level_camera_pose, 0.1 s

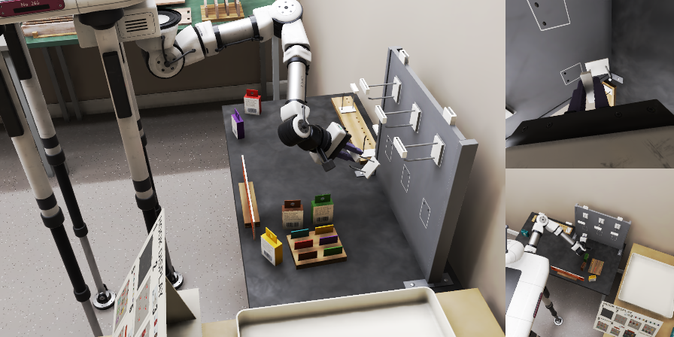R 242 873 1147, 77 57 27, -56 82 -13, 15. Base. Camera 1769, -3 62 78, 100 5 0
R560718537577557527444582487015 B500500500

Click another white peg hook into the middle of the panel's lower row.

R560718529587543524457590492000
